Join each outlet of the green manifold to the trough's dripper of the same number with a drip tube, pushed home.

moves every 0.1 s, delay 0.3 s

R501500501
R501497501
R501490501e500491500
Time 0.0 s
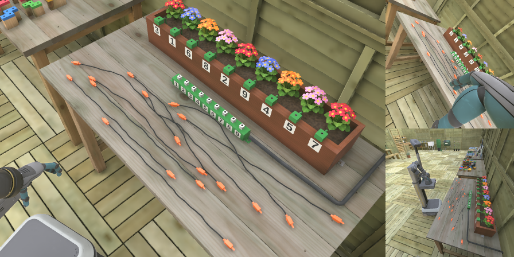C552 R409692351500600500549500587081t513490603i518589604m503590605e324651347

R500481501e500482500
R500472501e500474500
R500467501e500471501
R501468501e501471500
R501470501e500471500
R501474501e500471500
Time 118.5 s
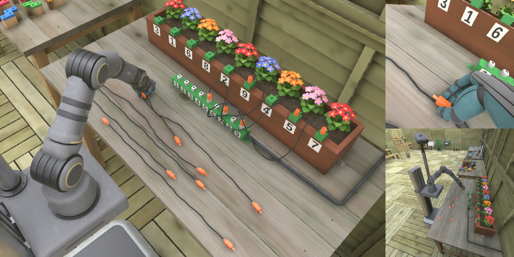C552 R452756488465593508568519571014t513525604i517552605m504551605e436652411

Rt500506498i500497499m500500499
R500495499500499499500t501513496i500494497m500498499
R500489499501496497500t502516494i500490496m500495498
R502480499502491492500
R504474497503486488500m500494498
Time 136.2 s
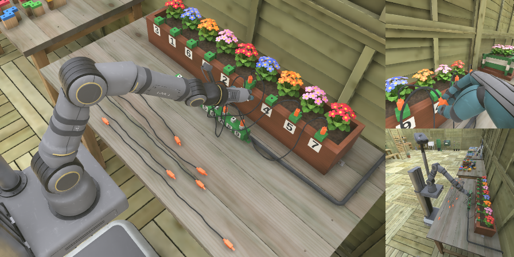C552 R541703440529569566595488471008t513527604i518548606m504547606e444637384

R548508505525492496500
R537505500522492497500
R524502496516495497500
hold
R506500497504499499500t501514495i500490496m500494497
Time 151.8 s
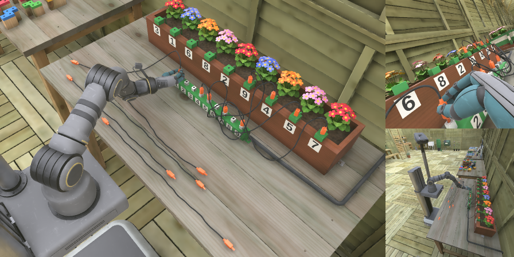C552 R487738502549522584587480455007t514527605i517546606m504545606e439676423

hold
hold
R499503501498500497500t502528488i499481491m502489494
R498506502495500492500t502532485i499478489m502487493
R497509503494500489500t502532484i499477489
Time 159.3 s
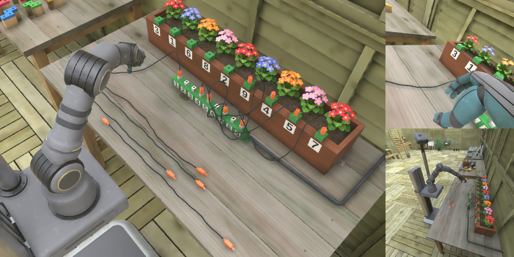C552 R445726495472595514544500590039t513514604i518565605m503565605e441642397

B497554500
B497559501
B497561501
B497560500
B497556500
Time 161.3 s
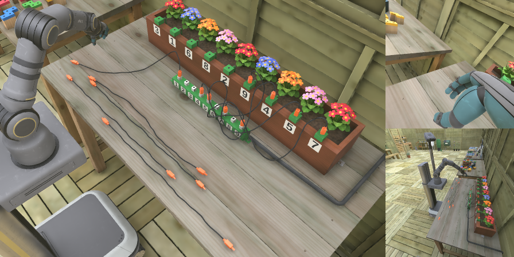C552 R404727536472595514544500590039t513514604i518565605m503565605e400642438

R458536495
R459536495
R461534495
R468528496
R477521497
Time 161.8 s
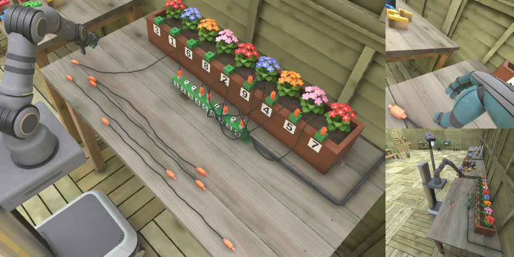C552 R392738535472595514544500590039t513514604i518565605m503565605e391643444

R487512498
hold
R498501499
hold
hold
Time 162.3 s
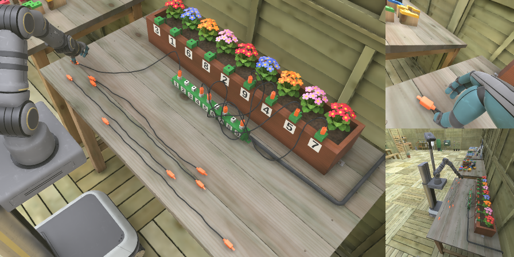C552 R379749533472595514544500590039t513514604i518565605m503565605e379646451

hold
R492505504t500502500i500497500m500498500
R485510507500499500500t500505500i500495500m500495500
R483514508i500495500
R487515507500499500500t500504500i500495500m500495500
R492515504500499500500t500504500i500495500m500495500
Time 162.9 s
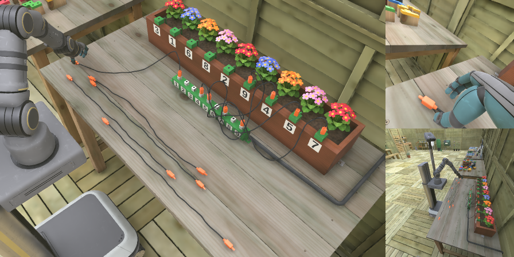C552 R378749533472595514544500590038t513514604i518565605m503565605e378646451

R497514501i500494500m500495500
R499510500t500503500i500494500m500495500
Rt500504500i500494500m500495500
Rt500504500i500494499
Rt500504500i500494500m500496501
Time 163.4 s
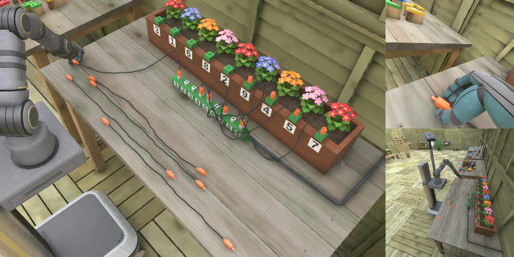C552 R373755536472595513543500590024t513520604i518557606m503557605e374651455

Rt500504500i500495500m500496501
Rt500504500i500496500
Rt500499500i500499500m500495500
Rt500499500m500495500
R500501498
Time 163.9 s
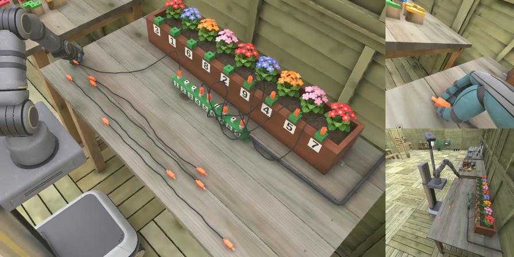C552 R373756536472595514543499590014t513524604i518549605m504553605e374651456

R501491498499498500500m500496501
R504479497500495498500t500505499i500496499m500501500
R514462495501490495500t501512497i499492497m500499499
R526451491502485492500t501514496i499491497m500498498
R539449487503482489500i499492497m500497498
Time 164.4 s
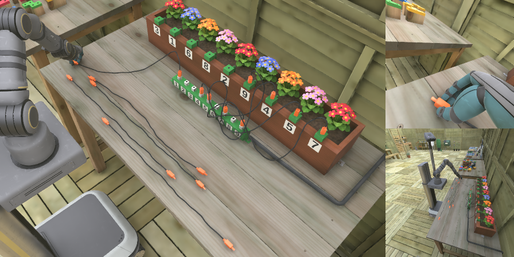C552 R373756536472595514543499590012t513523605i518548606m504548605e374651456

R549452484504481486500t501513496i499491497m500496498
R556458482505481484500t501514496i499490496
R560463480506483482500t502516495i499489495m500495498
R563467479506485480500
R564469478506488479500
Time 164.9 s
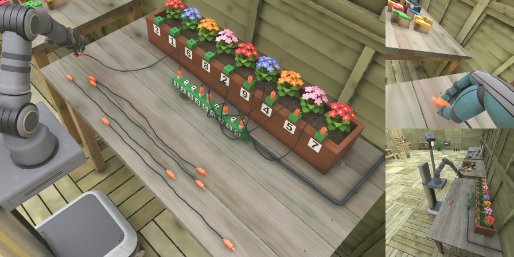C552 R381741533479597512527494596009t513526604i518547606m504548605e388642444

R564471478505490478500t501511497i500493497m500497498
R564471478505492477500
R564472478505494476500
R563472478504496476500
R563473478503497476500
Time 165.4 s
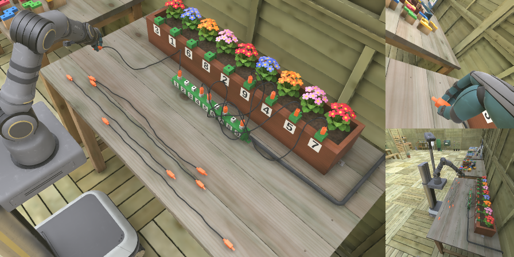C552 R408726525505598518501482598008t513526604i517546605m503547605e402638428

R563473479503498475500
R563473479502499475500
R563473481501500475500
R564474488500502475500
R565477497500502475500
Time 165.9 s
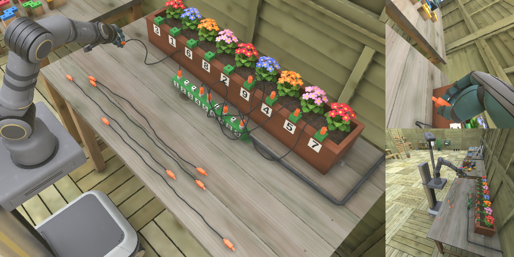C552 R432716518532592524488478597009t512526604i517547605m503547604e403635418

R563483513500503475500
R559490528499504475500t501513496i500491497
R550499544498504474500t502515495i499490496m501496498
R541505555497505474500t502516495m501495498
R531509562496505474500i499490496
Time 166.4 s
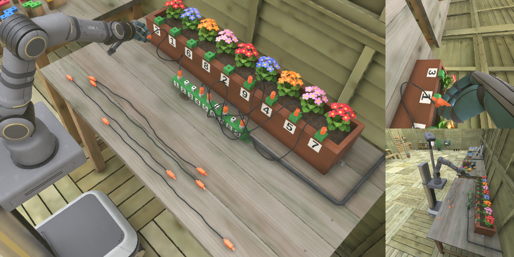C552 R460705514563573525482482597009t512526604i518547605m503548604e400634421

R523511564496505474500
R514510555495504475500
R507507543496504477500
R501503528497502483500
R499500515499501490500
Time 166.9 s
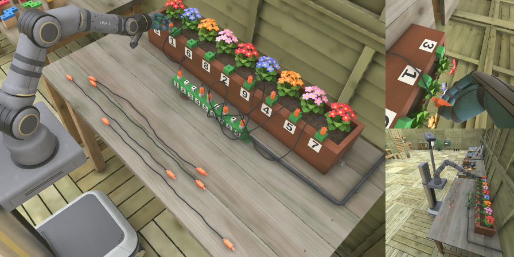C552 R478707534585549518484492598008t512526604i518546605m504547604e398648447

R499500506t501513496i499491497m500496498
Rt501511497i499493497m500497498
hold
hold
hold
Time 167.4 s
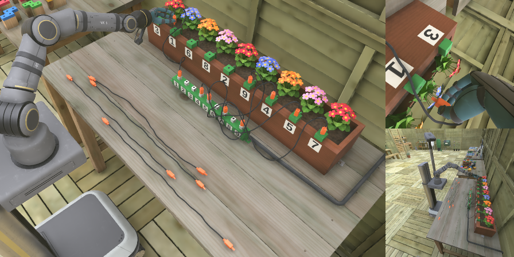C552 R480707545594531513486499599008t512526604i518546605m504548605e389662461

hold
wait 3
R500509500501500499500
R500518501502500498500
R500521501
R500518501
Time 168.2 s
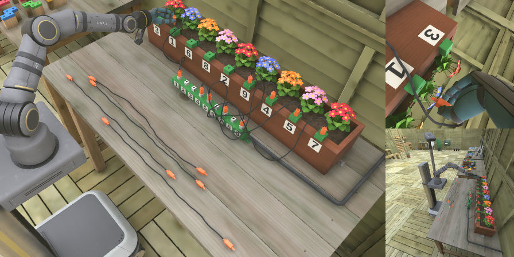C552 R480708545594530513486499599009t512526604i517547605m504548604e389662462

R500514499502500500500
R500511499503500500500
R501508498
hold
R501503499t503513496i500492497m500496499
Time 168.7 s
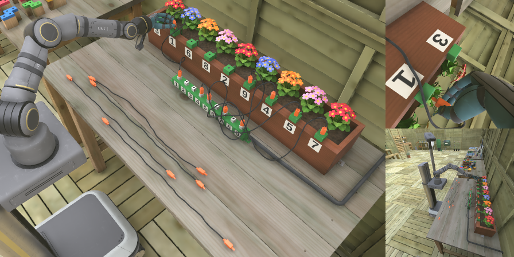C552 R480714546595529514486497599009t512526604i517547605m504548604e388667464

Rt504514496i500491497
Rt504516495i500490496m500495498
hold
Ri499489496
R502503499501500501500t504522491i498485493m500492496
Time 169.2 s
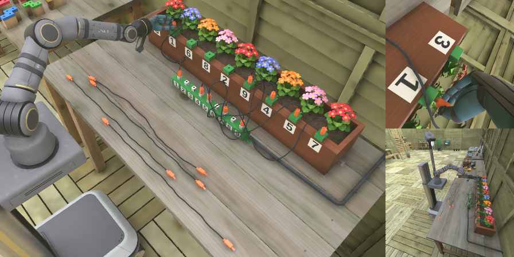C552 R480716546595528515486495599009t511526604i517547605m504548604e388668464

R502505499504500501500t505528487i498481491m500490495
R503508498506500501500
R503511498506500501500t506529486i502479490
R504514497505500501500i500480490
R505516496
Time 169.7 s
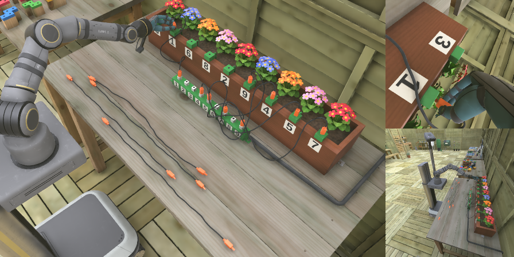C552 R480716546595528515486493599007t511527604i514546605m503547604e389668464

R505514496503500501500
R505514494t509527488m502488495
R505515493501500502500
R506514493t508527488m502489495
R505510494498501502500
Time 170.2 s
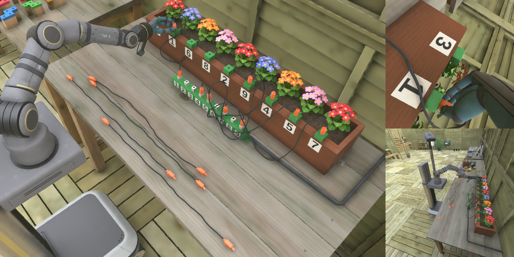C552 R480718546595527518486486598007t509528603i516547605m502549605e390670465

R503503499496501501500
R502498502493501501500
R501496503490501500500
R501496502490500500500
R501497502492500499500
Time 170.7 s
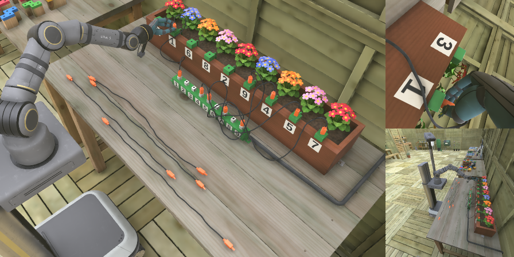C552 R480719545594527519485484598006t506531603i516549606m504551606e390670465

hold
hold
hold
R501498500500500500500t505527487m499490495
hold
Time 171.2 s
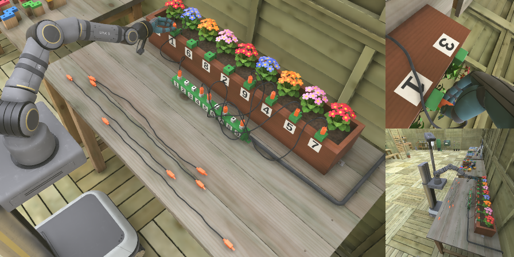C552 R480718546595529515486495599007t509529603i517548606m505549605e389669465

Rt503516494i500488495m500494497
Rt501502500i500499500m501499500
Rt501499500i500501500m501501500
Rt500499500i500502500m501502500
Rt500499500i500502500m500503500
Rt500499500i500503500m500503500
Rt501493500i500509500m500507500
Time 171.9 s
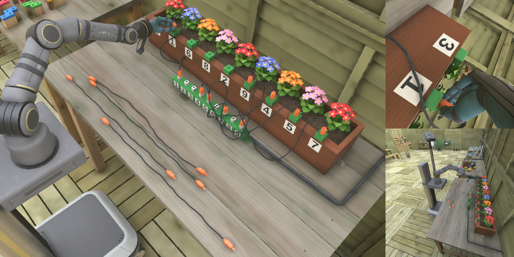C552 R480718546595529515486496599010t509527604i517549606m505550606e389669465

Rt503486500i500514500m499512500
Ri500513499m499511499
Rt502493500
Rt501499500i501503499
hold
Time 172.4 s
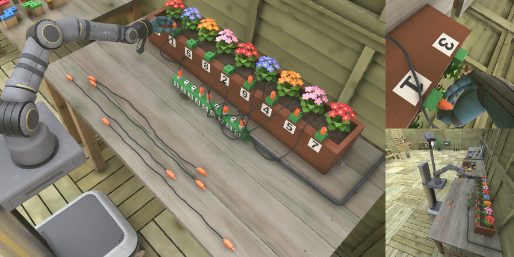C552 R480718546595528515486496599025t510520604i517557606m505557606e389669465

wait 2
R500499499
hold
R495498498
R486496496
R473492490500501501500
R459487482501502503500
R451483472501504505500
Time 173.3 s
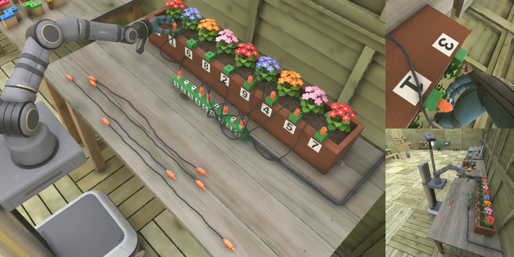C552 R479718546595529515486496599038t512514604i518565605m504565605e389668465

R448481462502506508500
R452482453502507510500
R460486445503508512500
R473491438503509512500
R488497433503509513500
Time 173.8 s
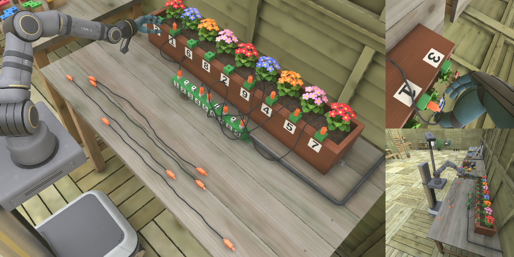C552 R464713538594532512489494599038t512514604i518565605m504565605e375657460

R502502431503509513500
R514507431503509513500
R523510432502509513500
R529512435502509513500
R532512436503509512500
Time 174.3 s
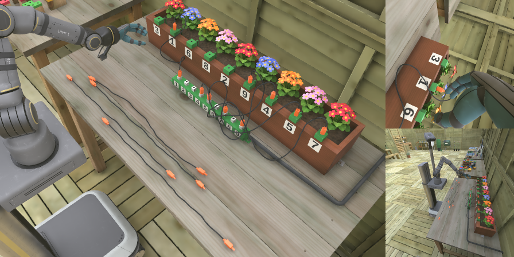C552 R454710514588547504501489599038t512514604i518565605m504565605e369640444

R533512437503509512500
R533513437503509512500
R534513438503509513500
R534513437503509513500
R534513437503508513500
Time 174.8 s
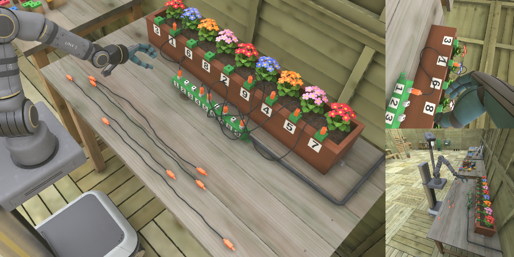C552 R465715488579561496515487598038t512514604i518565605m504565605e380633432

R534513437502508512500
R534513437502508512500
R534513437503509513500
R534513436503509513500
R534513436503509513500
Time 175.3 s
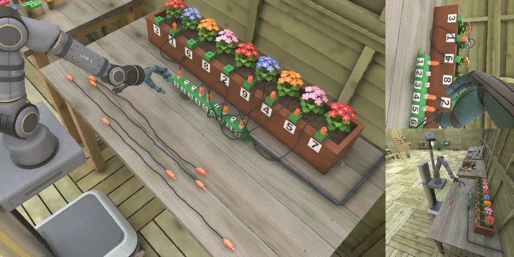C552 R477720466568573491527487595038t512514604i518565605m504565605e390632424

R534514436503509513500e533514498
R533515437503509513500
R533516437502508513500
R532518437502508512500
R531522438503508512500
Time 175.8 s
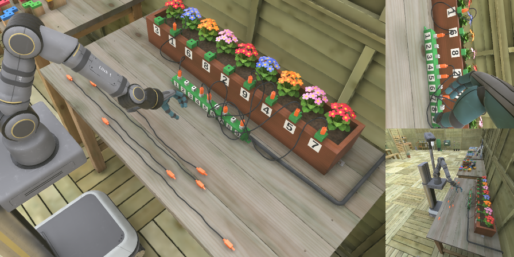C552 R492726439552584487541489590038t512514604i518565605m504565605e401635421

R529528441503509512500
R525536447503509513500
R520539457503509512500
R513535470502508511500
R507526482502507509500
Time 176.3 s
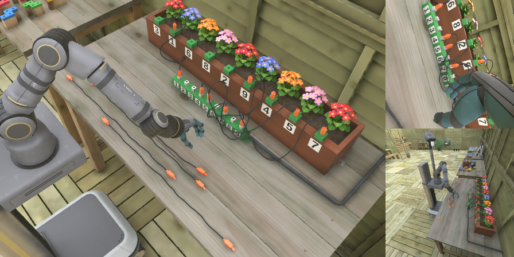C552 R504734414535592485553494585038t512514604i518565605m504565605e418645420

R503515491
hold
hold
hold
hold
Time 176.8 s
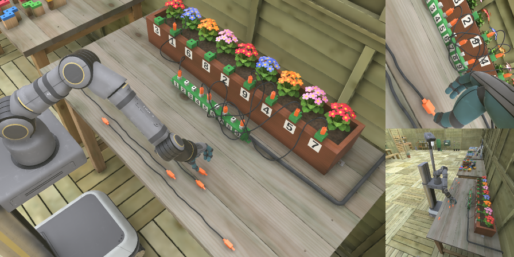C552 R509747402520597485562500579038t512514604i518565605m504565605e429657417

hold
hold
R500499502
hold
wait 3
R498507501t500505500i500496500m500496500
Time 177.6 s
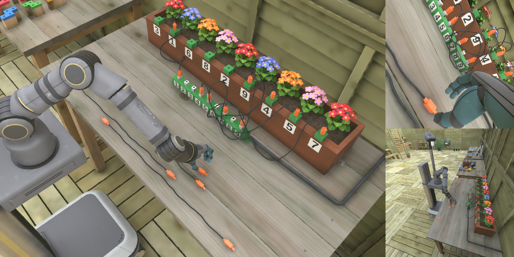C552 R509747402519597485562500578038t512514604i518565605m504565605e429657417

R497515501
R496521501t500505500i500496500m500496500
R497522501t500504500i500496500m500496500
R498520501500499500500t500504500i500496500m500496500
R499517501i500496500m500496500
R500511501t500504500i500496500m499496500
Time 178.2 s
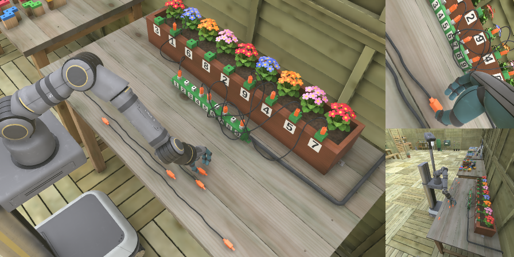C552 R508752402519597485562500578029t512519604i518561605m504561605e430659417

Rt500504500i500497500m499496500
Rt500504500i500497500m500496500
Rt500504500i500497500m500496500
Rt500504500m500496500
R499503499t500504500i500497500m500496500
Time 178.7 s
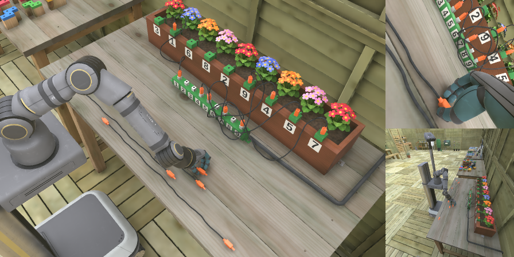C552 R508756403519597485562499579020t513523604i518556605m503555605e432662416

Rt500504500i500496500m500496500
Rt500499500m500501500
Ri500495500m500501500
Ri500494500
R499501498500501501500
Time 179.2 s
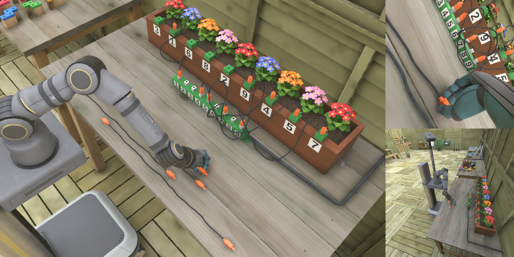C552 R508756403520597486562499579012t513528605i517555605m503551605e432662416

R499494498502502501500i500492499
R499485501506505501500i500492499
R498472506511509500500t500502500i500497500
R495466513516513500500t501509498i500497498m500498499
R492466521519515500500t502515495i500493496m500496498
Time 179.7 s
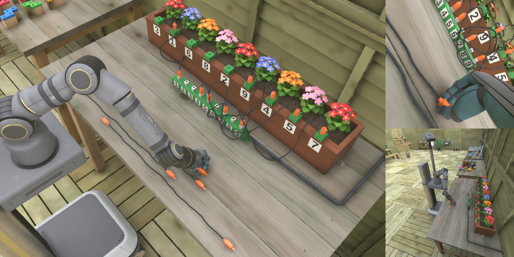C552 R508756403519597486562499578012t513526605i517550606m503552605e432661416

R491471528520516500500t502518494i499490496m500494498
R489476533521516500500t502516494i499489496
R488481536521516500500t502515495
R487485538521516500500
R487488539521516500500
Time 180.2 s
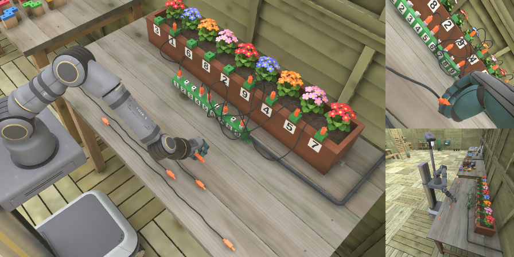C552 R506743410518598505576482563009t513529604i517549605m503550605e426653415

R486490540521515500500
R486491540521515500500
R486492539521516500500e487491511
R486493540521516501500
R486494540520516500500
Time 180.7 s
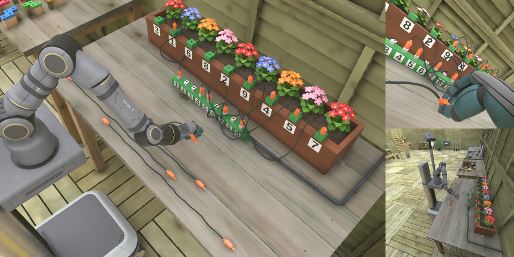C552 R500738426522593529587468538008t513528604i517549606m503550605e420646417

R486494541520516500500
R486493541520516500500
R485493541521516500500
R485494540521516500500
R486494540521516500500
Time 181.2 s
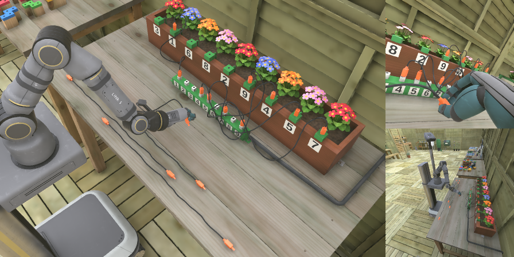C552 R495734443530582549592461508008t513528604i517549606m503550605e415643421

R487494541521516500500
R488494542521516500500
R490495542520516500500
R494497542520517500500
R499498543520517500500
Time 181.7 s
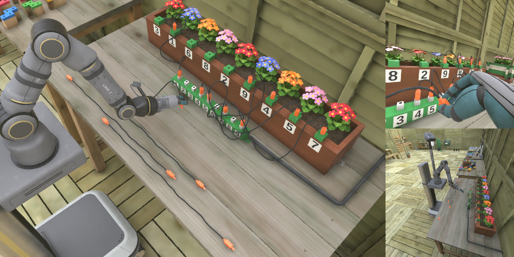C552 R489731460542566563590464477008t513528604i517549606m503550605e411643428

R506499542521517500500
R513501540521516500500
R520504536521516500500
R527506530521516500500
R529507522521516500500
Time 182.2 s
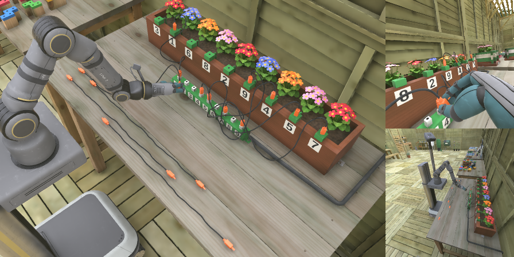C552 R489730477557547567582475448008t513528604i517549606m503550605e410647437

R525507515520515500500
R517505509516512500500
R510503504510508500500
hold
hold
